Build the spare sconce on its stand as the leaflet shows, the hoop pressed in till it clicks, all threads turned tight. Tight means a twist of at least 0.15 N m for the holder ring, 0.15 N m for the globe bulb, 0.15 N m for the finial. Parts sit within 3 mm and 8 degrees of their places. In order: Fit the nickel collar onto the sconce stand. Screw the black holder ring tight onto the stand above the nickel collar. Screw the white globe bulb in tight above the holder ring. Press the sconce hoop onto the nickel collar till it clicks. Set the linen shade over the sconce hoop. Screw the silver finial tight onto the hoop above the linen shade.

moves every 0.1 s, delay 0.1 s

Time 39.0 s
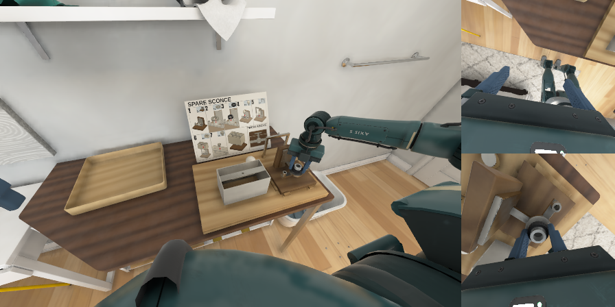C543 R564621356500600500583500444039e612546301 L407553276500600500595500530110e365529221

R500500500500552500500
R500500500500553500500
R500500500500553500500
R500500500500552500500
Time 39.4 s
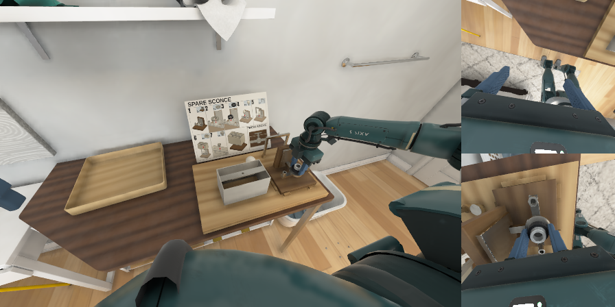C543 R564621355500600500519500402039e612546301 L407553276500600500595500530110e365529221

R500500500500552500500e499498502
R500500500500553500500
R500500500500553500500
R500500500500553500500
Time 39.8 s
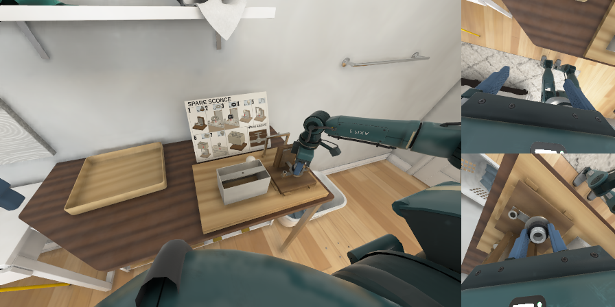C543 R564621355500600500443500418039e612546301 L407552276500600500595500530110e365529221

R500500500500553500500
R500500500500553500500
R500500500501552500500
R500499500501552500500e501497499
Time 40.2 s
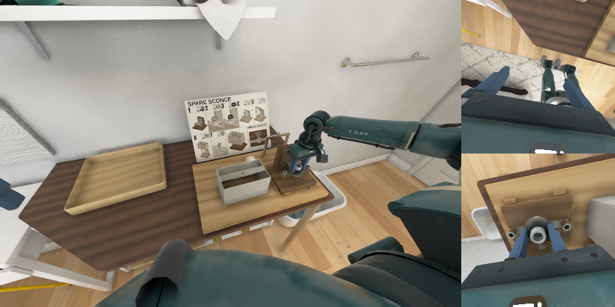C543 R564621355500600500402500482039e612547301 L407552276500600500595500530110e365529221

R500499500500553500500
R500499500500553500500
R500499500500553500500
R500499500500553500500
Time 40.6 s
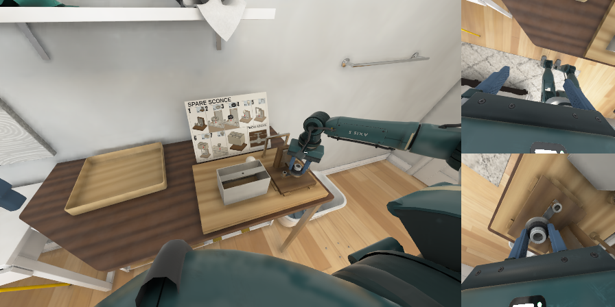C543 R564622355500600500419500558039e612547301 L407553276500600500595500530110e365529220

R500499500501553500500
R500499500501552500500
R500499500500553500500e501498499
R500499500501552500500
